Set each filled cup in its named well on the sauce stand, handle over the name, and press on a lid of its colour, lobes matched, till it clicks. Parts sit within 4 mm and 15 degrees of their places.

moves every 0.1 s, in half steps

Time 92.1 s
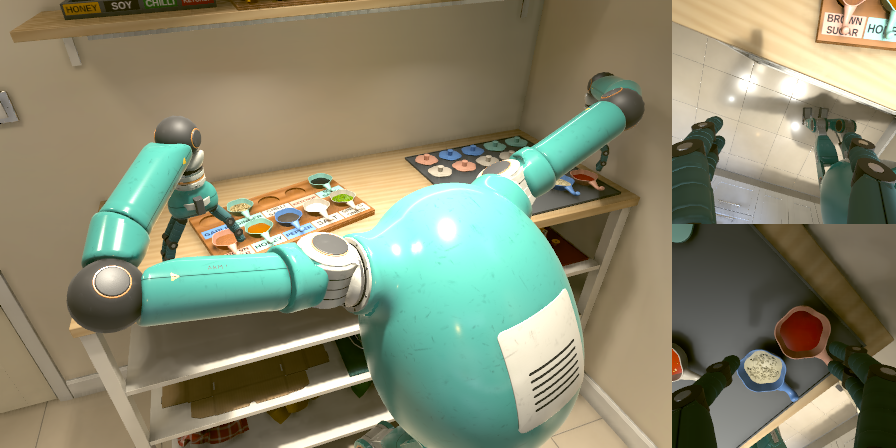C534 R682662562500600500591500458097t500442646i512557646m488557646e656594492 L431633426500600500582501557126t500575645i512426647m488426647e424597355

hold
hold
R514500503
R528500506
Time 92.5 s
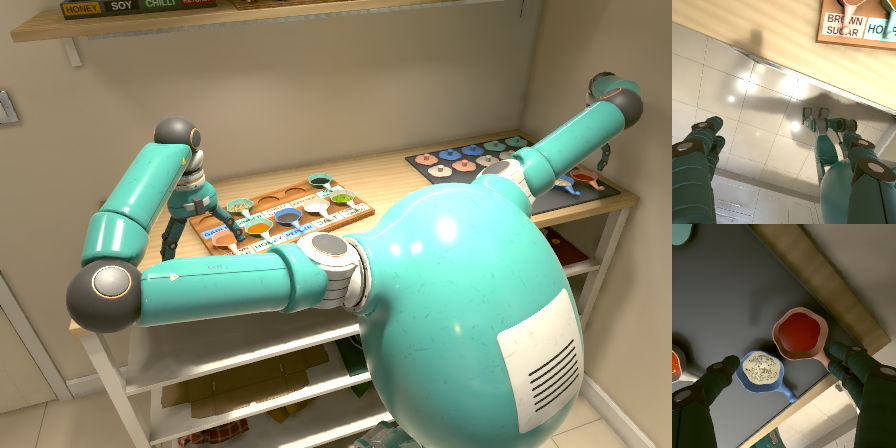C534 R683662562500600500591500458097t500442646i512557646m488557646e656595493 L431633426500600500582501557126t500575645i512426647m488426647e424597355

R535506509
R537514510
R526518505
R512518502
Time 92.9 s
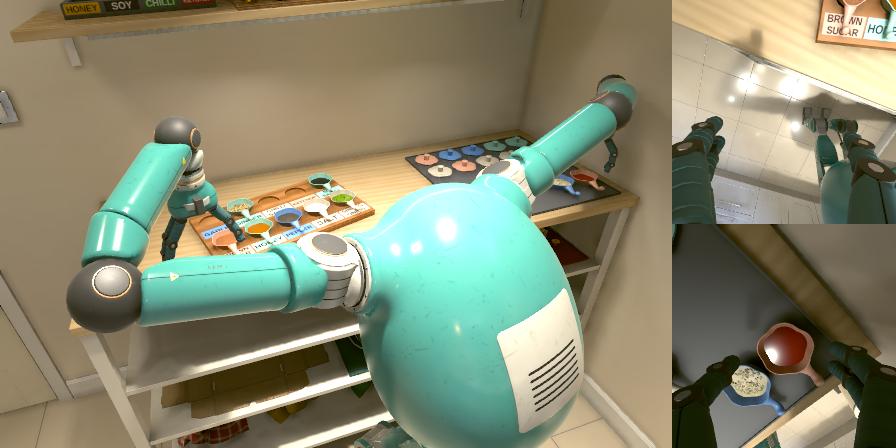C534 R690665564499600499591500458097t500442646i512557646m488557646e654598498 L431633426500600500582501557126t500575645i512426647m488426647e424598355

R504510500
R502504501
hold
hold
hold
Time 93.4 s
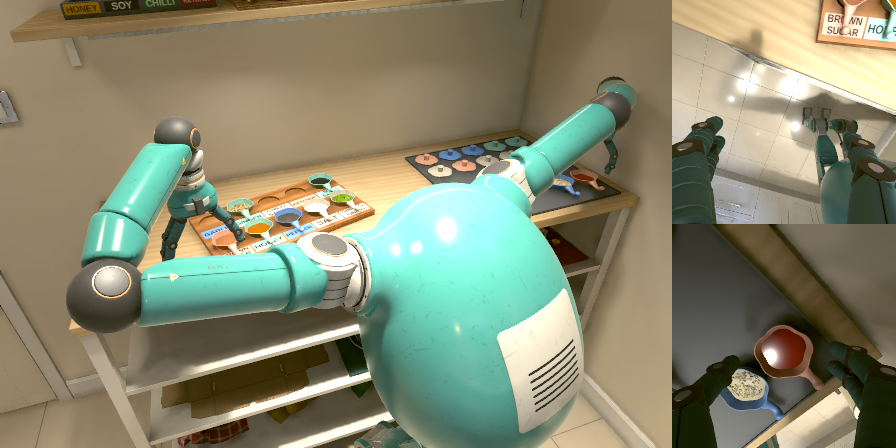C534 R690666564500600500591500458097t500442646i512557646m488557646e654598499 L431633426500600500582501557126t500575645i512426647m488426647e424597355

R497510497502506501500t500506499i500494500m500494500
R496520494502510501500
R498526495500510500500t500505500
R499530497i500494500m500494500
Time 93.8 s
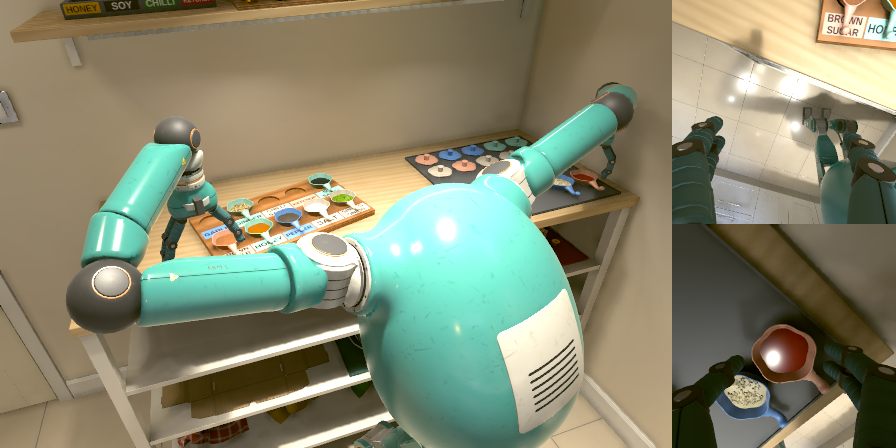C534 R690670563500600500588500453086t500448645i512551646m488551646e655598498 L431633426500600500582501557126t500575645i512426647m488426647e424597355

R498528499500502500500i500494500m500494500
R500520500t500501500i500494500
R500510500t500503500i500495500m500494500
Rt500504500i500494500m500495500
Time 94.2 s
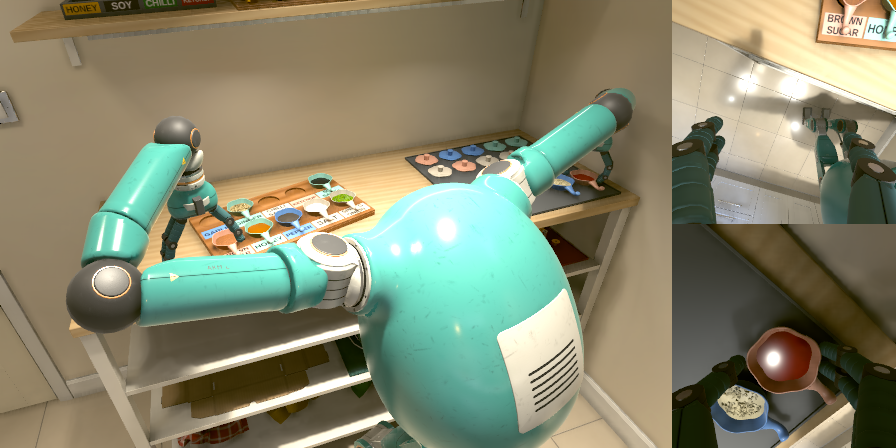C534 R689674563500600500588501453078t500449646i512545646m488545646e654599498 L431633426500600500582501557126t500575645i512426647m488426647e424598355

R500500500t500504500i500495500m500495500
Rt500504500i500495500m500495500
Rt500504500i500495500m500495500
Rt500499500i500500501m500495500
Rt500501500i500499500m500499500
Rt500505500i500497500m500497500
Rt500509500i500494500m500496500
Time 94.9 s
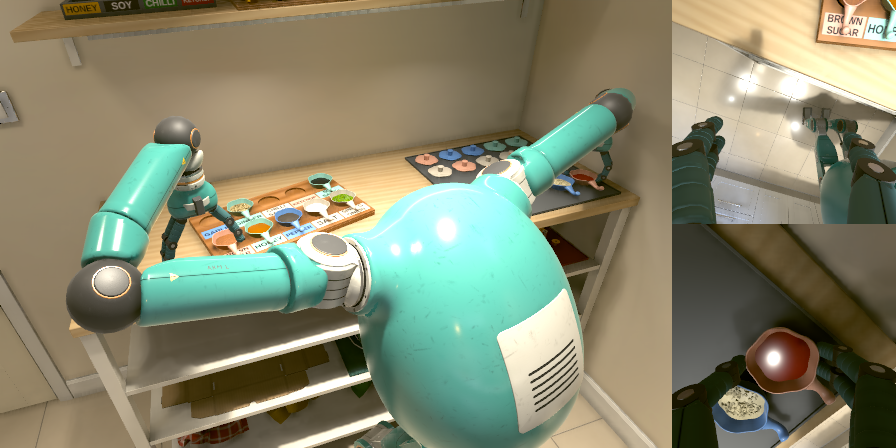C534 R690674563500600500588501453071t500452646i512541647m488540646e654599498 L431633426500600500582501557126t500575645i512426647m488426647e424597355

hold
R500496500t500508500i500494500m500494500
R500482500
R498462499
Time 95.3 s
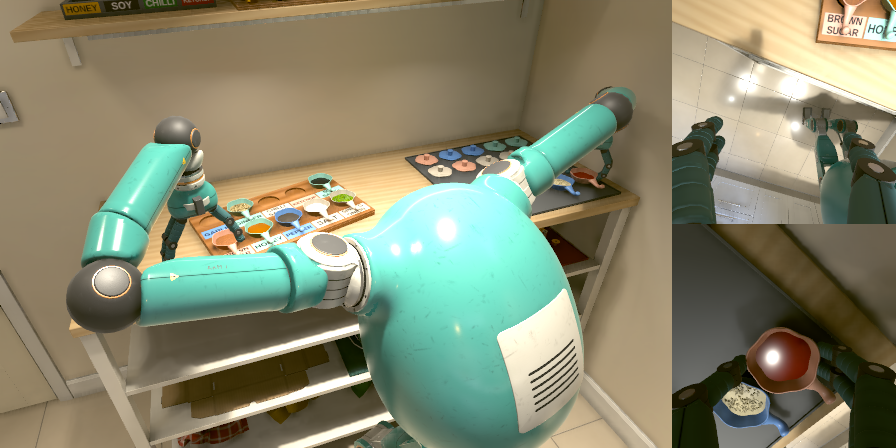C534 R689672563499600500588501453070t500453646i512541647m488540647e654599498 L431633426500600499582501557126t500575645i512426647m488426647e424598355

R485442499i500494499
R462434499
R425454502e507476464
R392482504498498499500e506480466
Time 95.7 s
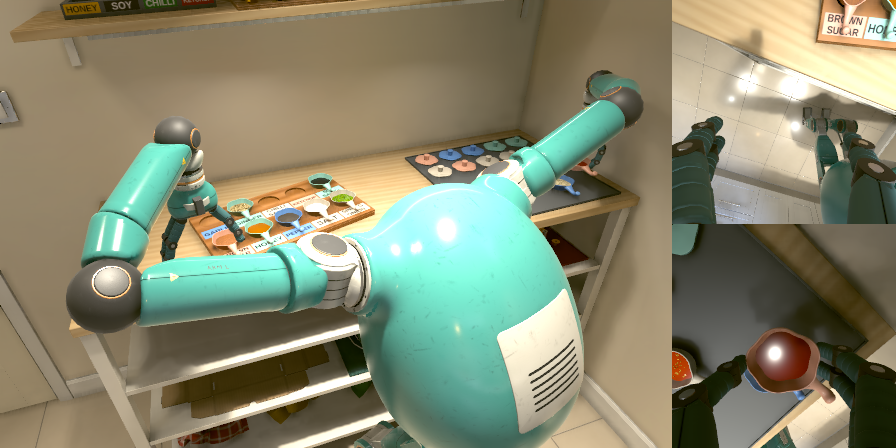C534 R678660564500600501588500453070t500453646i512541647m488540647e655594492 L431633426500600499582501557126t500575645i512426647m488426647e424598355

R373496508e502484477
R369500507499496502500e498488489
R370500505499496502500e496492500
R370500505e494496511
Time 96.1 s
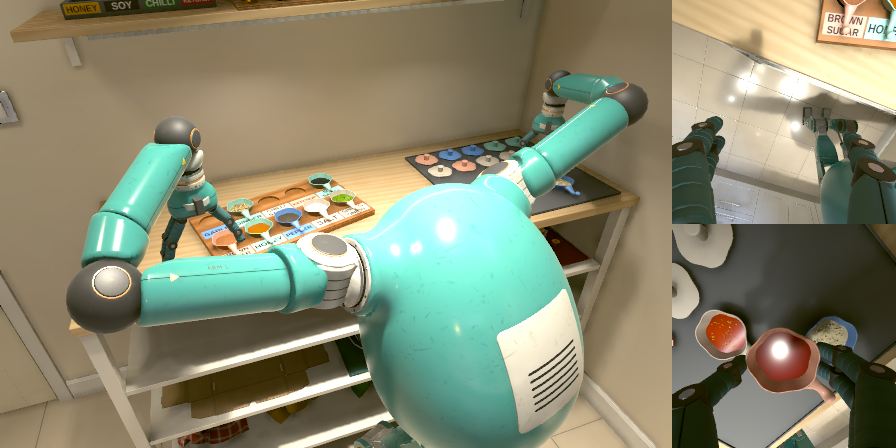C534 R650660565501600501589500455070t500453646i512541647m488540647e655591489 L431633426500600499582501557126t500575645i512426647m488426647e424598355

R372500505499498502500e492502522
R372500505499496502500e491508531
R372500505499496502500e486514542
R372500505499496502500
